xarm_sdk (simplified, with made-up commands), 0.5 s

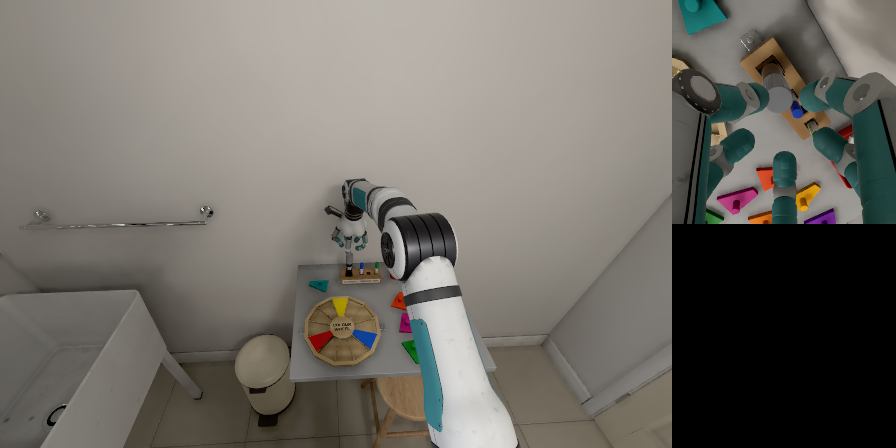R 778 126 979, 16 3 -99, 7 -100 -2, 43, tips 0 -30 147, 29 -9 147, 18 24 147, -17 24 146, -29 -9 147. Base. Camera 31 187 1651, 79 -1 -61, -1 -100 0
arm.set_servo_cartesian([777.6, 126.0, 979.0, -179.0, -9.6, 3.8])
arm.set_gripper_position(234)
arm.move_thumb(0.0, -29.6, 146.6)
arm.move_index(28.6, -8.9, 147.0)
arm.move_middle(17.8, 23.8, 147.0)
arm.move_ring(-17.1, 24.5, 146.4)
arm.move_little(-28.6, -8.9, 146.6)
base.move(0.0, 0.0, 0.0)

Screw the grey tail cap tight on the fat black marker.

arm.set_servo_cartesian([720.3, 115.9, 1008.1, -176.4, -29.5, 2.9])
arm.move_thumb(0.0, -29.9, 146.8)
arm.move_index(28.5, -8.8, 147.0)
arm.move_middle(18.5, 24.1, 146.1)
arm.move_ring(-16.9, 25.1, 146.3)
arm.move_little(-28.7, -9.0, 146.5)
base.move(-0.2, -0.2, 0.0)
